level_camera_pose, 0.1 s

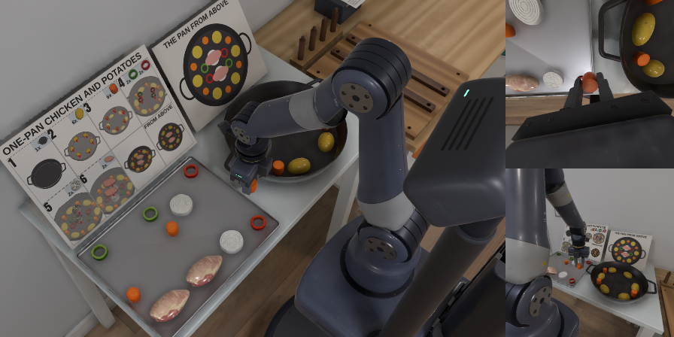R 6 1108 704, -1 100 -1, 46 1 89, 28. Base. Camera 2072, 1 83 56, 100 -1 0
R502777426499600499546501589028 B500500500

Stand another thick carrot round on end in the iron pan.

R512777435500600500542500591025
